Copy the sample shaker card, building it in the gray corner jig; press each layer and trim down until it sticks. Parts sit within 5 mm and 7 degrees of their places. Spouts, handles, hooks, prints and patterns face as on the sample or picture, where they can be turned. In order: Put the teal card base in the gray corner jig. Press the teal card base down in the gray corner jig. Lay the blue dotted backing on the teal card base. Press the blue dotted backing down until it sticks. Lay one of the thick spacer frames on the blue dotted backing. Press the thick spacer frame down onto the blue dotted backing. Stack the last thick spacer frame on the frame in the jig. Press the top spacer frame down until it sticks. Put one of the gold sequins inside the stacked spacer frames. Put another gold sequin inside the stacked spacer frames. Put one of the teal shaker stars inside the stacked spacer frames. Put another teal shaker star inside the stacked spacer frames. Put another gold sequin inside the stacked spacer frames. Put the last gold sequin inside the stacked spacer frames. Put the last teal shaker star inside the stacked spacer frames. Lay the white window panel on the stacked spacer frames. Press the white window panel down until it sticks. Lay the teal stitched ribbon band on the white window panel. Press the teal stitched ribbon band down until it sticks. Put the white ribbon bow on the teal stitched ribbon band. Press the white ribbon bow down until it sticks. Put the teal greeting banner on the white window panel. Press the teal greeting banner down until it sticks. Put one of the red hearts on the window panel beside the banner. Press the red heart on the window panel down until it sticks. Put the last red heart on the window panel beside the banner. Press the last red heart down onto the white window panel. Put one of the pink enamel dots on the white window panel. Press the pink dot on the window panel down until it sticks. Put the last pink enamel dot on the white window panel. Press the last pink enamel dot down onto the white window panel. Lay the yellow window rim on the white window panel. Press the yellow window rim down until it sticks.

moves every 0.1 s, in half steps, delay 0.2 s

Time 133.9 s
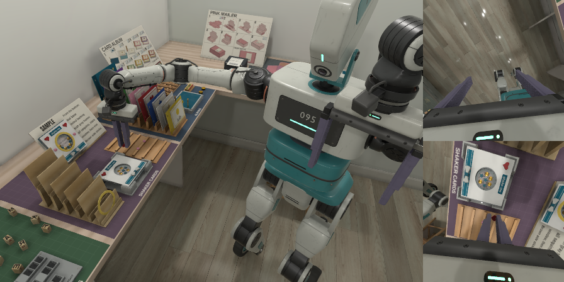C539 R423679457501600500403501523015e473627511 L567602346500600500425500566128e638557358

R495514484
hold
hold
hold
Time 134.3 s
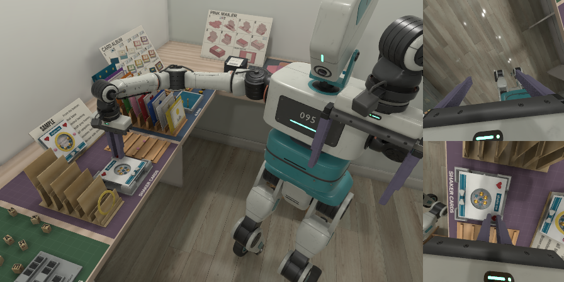C539 R421681448500600500405500531015e470628502 L567602346500600500425500566128e638557358

R500506500
R500512500500500500510
R500510500500502500505
hold
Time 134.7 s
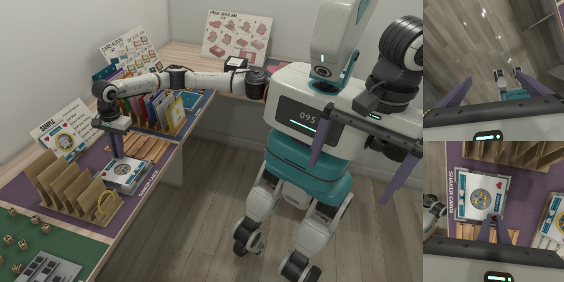C539 R421682448500600500405500531015e470629502 L568602346500600500425500566128e638557358

hold
R498500500
R498492500
R502486500
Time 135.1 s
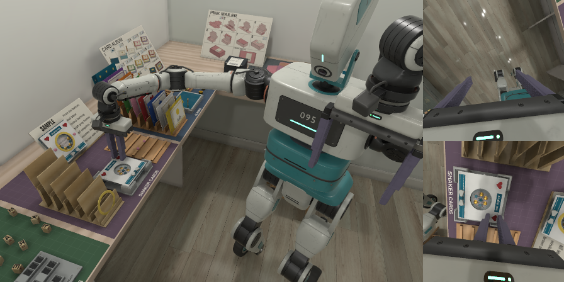C539 R421683447500600500405500532020e470629502 L568602346500600500425500566128e638557358

R514492495
R523500492
R516506495
R506508499
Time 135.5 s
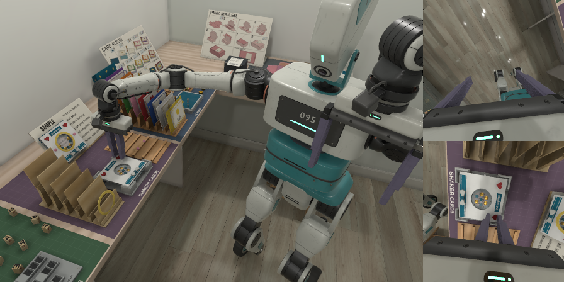C539 R422681447500600500405500532020e470629503 L568602346500600500425500566128e638557358

R500510500
R500512500
hold
hold
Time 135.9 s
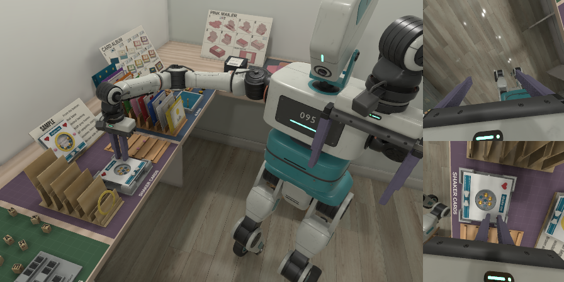C539 R424683446500600500405500532020e471629504 L568602346500600500425500566128e638557358

hold
R500498500
R502486502
R505478512
R514478529
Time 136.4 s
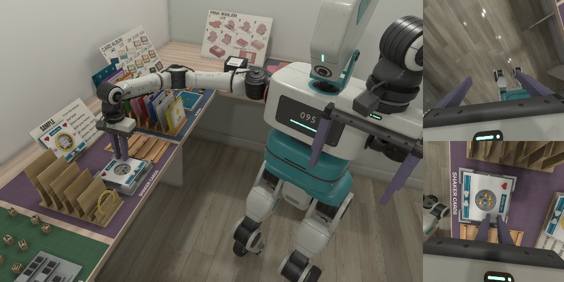C539 R424682446499600500405499532020e471629504 L568602346500600500425500566128e638557358

R524488552
R530498569
R532510573
R531522565
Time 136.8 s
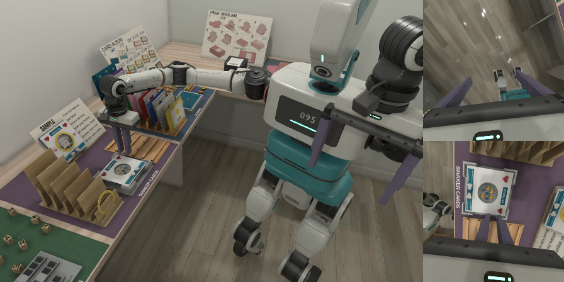C539 R427679453499600500405499532020e473627511 L568602346500600500425500566128e638557358

R522528544
R510528523
R503518508
R502508502
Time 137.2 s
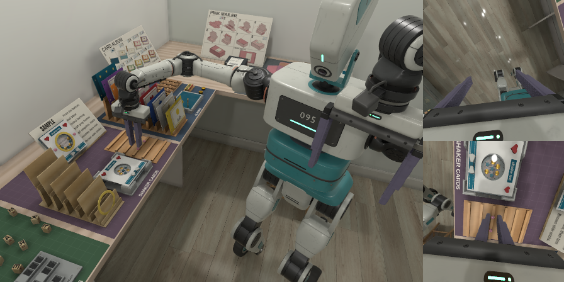C539 R433683466499600500405499532020e480623525 L568602346500600500425500566128e638557358

hold
hold
R500500500
hold
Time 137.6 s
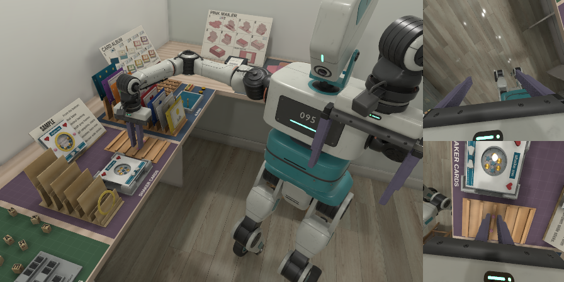C539 R434685467500600500405500532020e481622526 L568602346500600500425500566128e638557358

R500502500
R500512500
R500522500
R500516500
R500506500
hold
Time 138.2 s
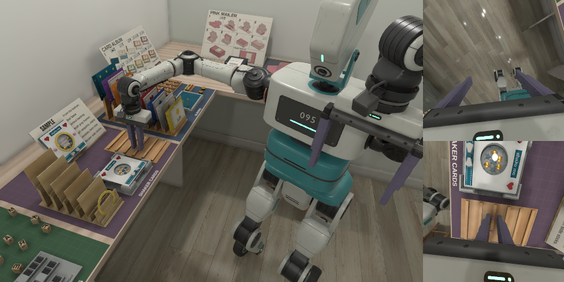C539 R434688467500600500405500532020e481623526 L568602346500600500425500566128e638557358

R500500502500500500489
hold
R500500500
hold
R500496498
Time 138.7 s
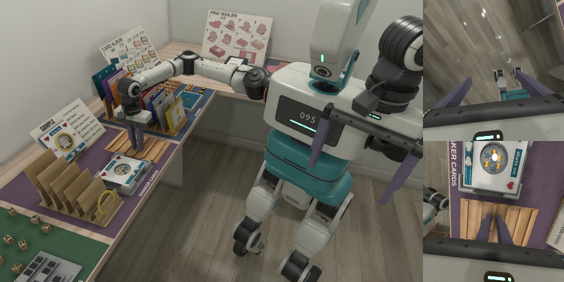C539 R434688468500600500405500532011e481623526 L568602346500600500425500566128e638557358

R500478496
R497460490500500500497
R491456463
R486462433
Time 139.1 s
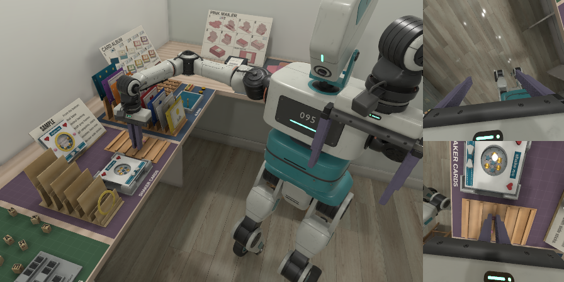C539 R434685467500600500405500532010e481623526 L568602346500600500425500566128e638557358

R482478412
R478492404
R479500400
R479502400e474504403
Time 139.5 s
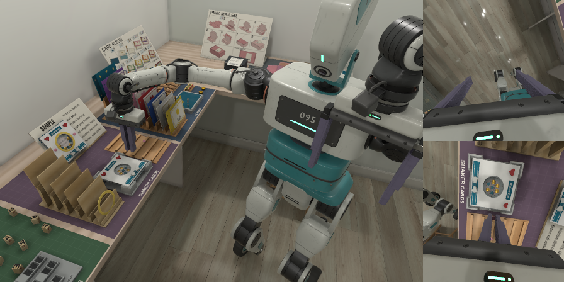C539 R431678452500600500405500532010e474627514 L568602346500600500425500566128e638557358

R478502402e482500404
R478504406
R484514428
R490522455
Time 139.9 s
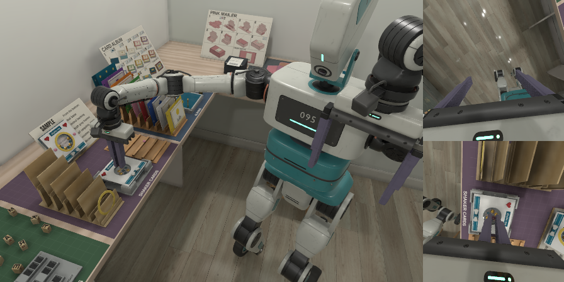C539 R426679430501600500405500532010e468629492 L568602346500600500425500566128e638557358

R494516481
R498506496
hold
hold
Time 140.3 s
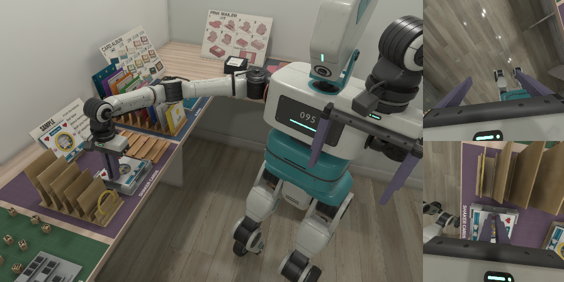C539 R424682421500600501405500532010e468630480 L568602346500600500425500566128e638557358

R500506500
R500510500500498500508
R500508500
R500502500500500500500
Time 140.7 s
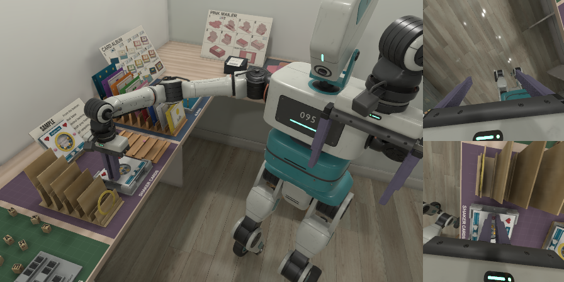C539 R424683421500600500405500532010e468630480 L568602346500600500425500566128e638557358

hold
R500500500
hold
R500498500
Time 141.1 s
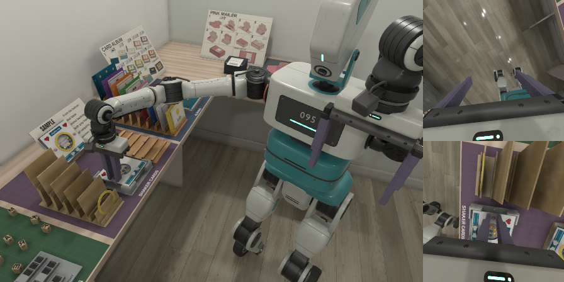C539 R424683421500600500405500531018e468630480 L568602346500600500425500566128e638557358

R500492500
R502486498
R512490495
R523498492
R516504495
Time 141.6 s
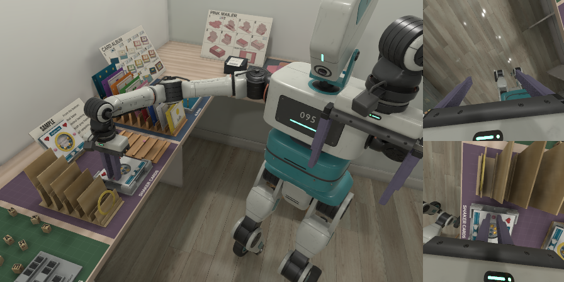C539 R424681421500600500405500532018e468630480 L568602346500600500425500566128e638557358

R506508499
R500510500
R500512500
hold
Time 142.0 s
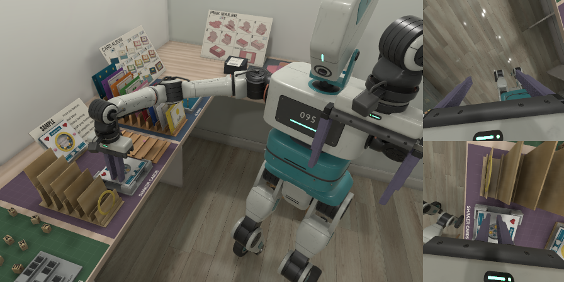C539 R427682420500600500405500531018e468631481 L568602346500600500425500566128e638557358

hold
hold
hold
R500498500
R500486504500500498503
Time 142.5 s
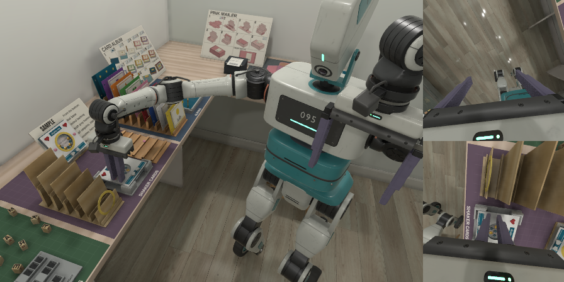C539 R427682420499600500405499532018e468631482 L568602346500600500425500566128e638557358

R502480518
R507480539
R510488565
R515496586
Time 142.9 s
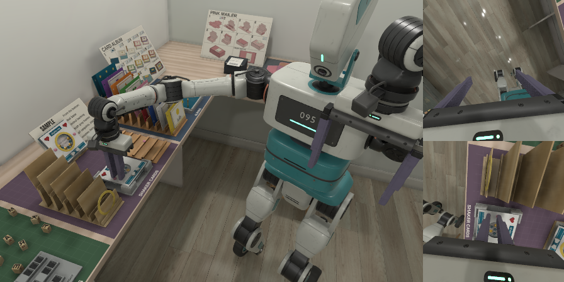C539 R427680422500600500405500531018e468630483 L567602346500600500425500566128e638557358

R518500596
R518500596
R518500596
R518500596
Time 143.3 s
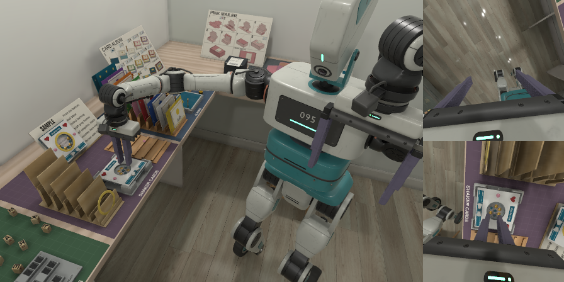C539 R430678439499600500405499532021e470629501 L567602346500600500425500566128e638557358

R518500598
R518502596
R518510592
R517518584
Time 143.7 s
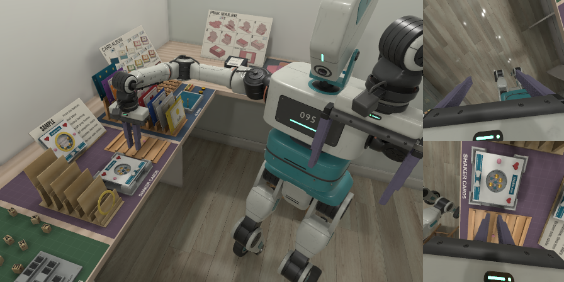C539 R434679460499600500405500531021e478624521 L568602346500600500425500566128e638557358

R511526559
R505530531
R501522512
R500510504
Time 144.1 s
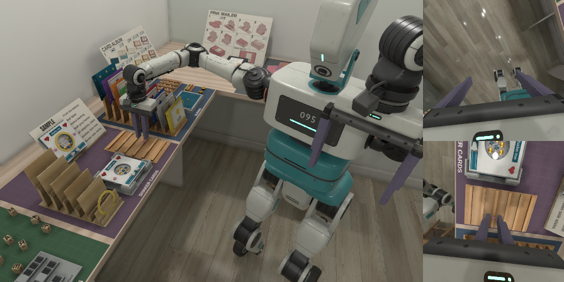C539 R438682478500600500405500531021e487617534 L568602346500600500425500566128e638557358

hold
hold
R500500500
hold
R500502500
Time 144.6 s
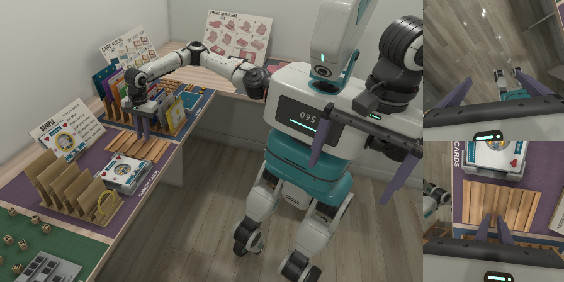C539 R438685479500600500405500531021e488616535 L568602346500600500425500566128e638557358

R500512500
R500522500
R500516500
hold
hold
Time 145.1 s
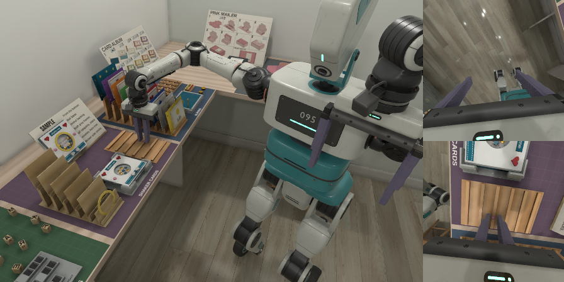C539 R438688479500600500405500532021e488616535 L568602346500600500425500566128e638557358

R500500500500500500488
hold
hold
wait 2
R500500500500500500497
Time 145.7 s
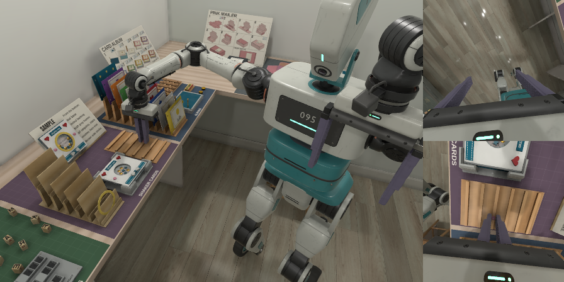C539 R438688479500600500405500532011e488616535 L568602346500600500425500566128e638557358

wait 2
R500498500
R500480498
R499460490
R493454463
R487460437
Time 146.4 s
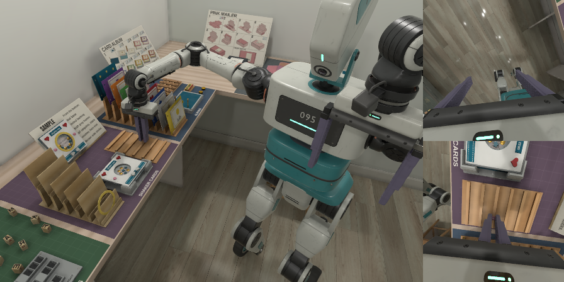C539 R438685479500600500405500532010e488616535 L567602346500600500425500566128e638557358

R485478414
R482494404
R482502402
R484506408e463522420
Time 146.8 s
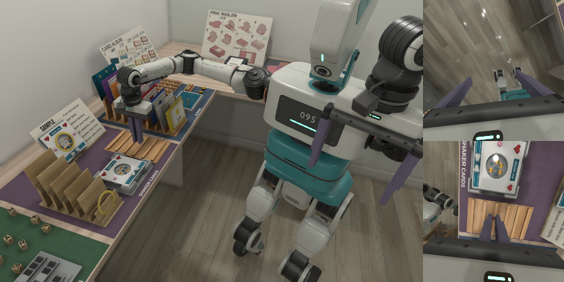C539 R435678464500600500405500531010e481622526 L568602346500600500425500566128e638557358

R488514431e477514442
R492518457
R498516482
hold
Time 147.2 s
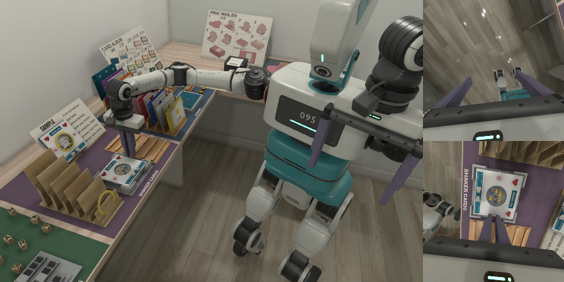C539 R432680446501600500405500531010e472628509 L568602346500600500425500566128e638557358

R500500500
hold
R500500500
R500506500
R500510500500500500508
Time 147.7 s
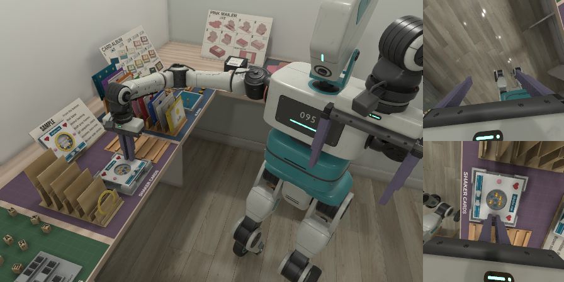C539 R432682445500600500405500532010e472629507 L568602346500600500425500566128e638557358

R500508500
hold
hold
hold
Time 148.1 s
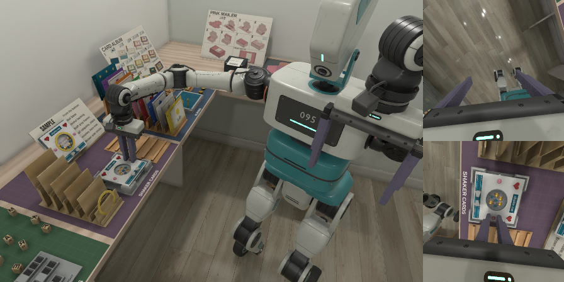C539 R432683445500600500405500532018e472630507 L568602346500600500425500566128e638557358

R500492500
R502484500
R512488495
R523498492
R516506495
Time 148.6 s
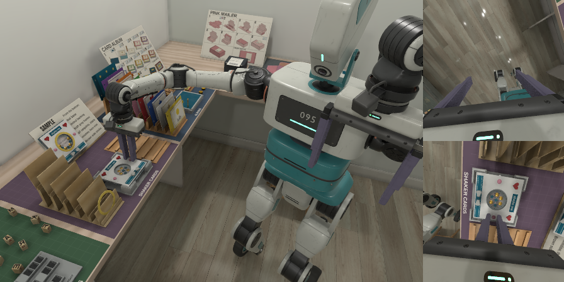C539 R432681445500600500405500532018e472629507 L568602346500600500425500566128e638557358

R506508499
R500512500
R500512500
hold
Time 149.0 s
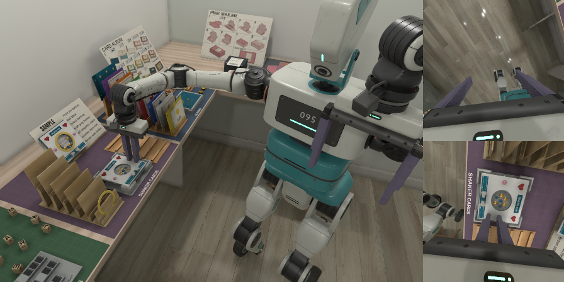C539 R435682444500600500405500532018e472629508 L568602346500600500425500566128e638557358

hold
R500498500
R500486500500500500500
R499482490497506510500
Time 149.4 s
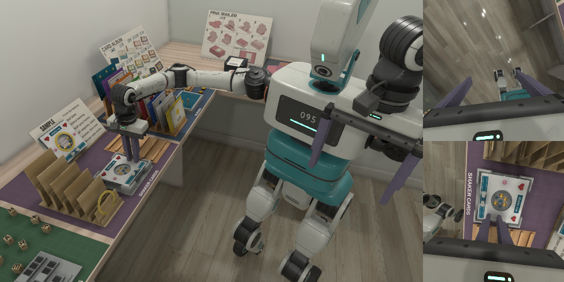C539 R435682444500600500405500532018e472629508 L568602346500600500425500566128e638557358

R502486478496512520500
R501490470496516526500
R499490466495518530500
R501488462493518532500
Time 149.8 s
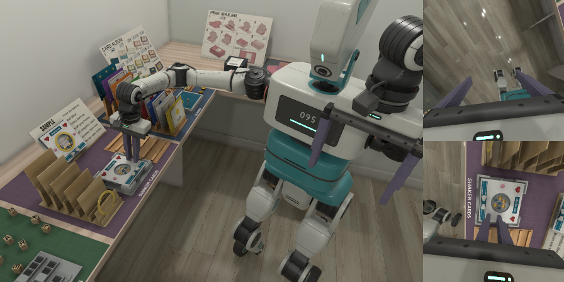C539 R435679441490599499408491537018e472629508 L568602346500600500425500566128e638557358

R501488462493518532500
R501490464493520532500
R501490462493520532500
R501490464495518532500
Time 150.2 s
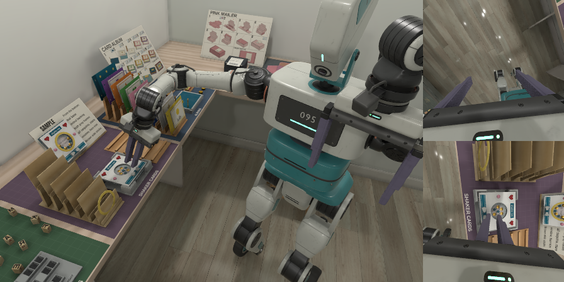C539 R435677433466594497418472551018e472630507 L568602346500600500425500566128e638557358

R501490464495518532500
R499492464493520532500
R497492462493520532500
R497494462495518532500e493506443
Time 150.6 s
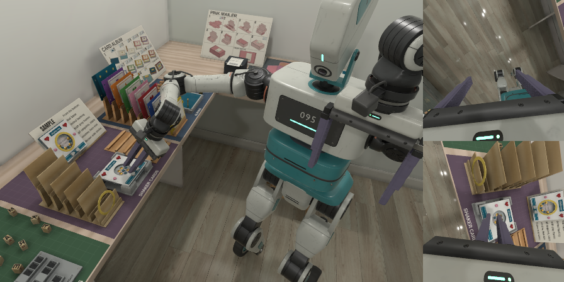C539 R435675425444583500436456563018e470633500 L568602346500600500425500566128e638557358

R497496464495518532500e491488441
R497496464493520532500e493486437
R495496463493520532500e498490430
R493498463495518532500e502488426
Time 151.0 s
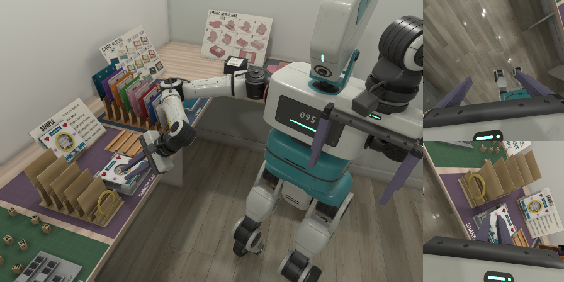C539 R435674417426567507458446573018e469634487 L568603346500600500425500566128e638557358

R493500463495518532500e504484426
R493502463493518532500e511488419
R493504463493518532500e518486413
R491504463493518532500e524476408
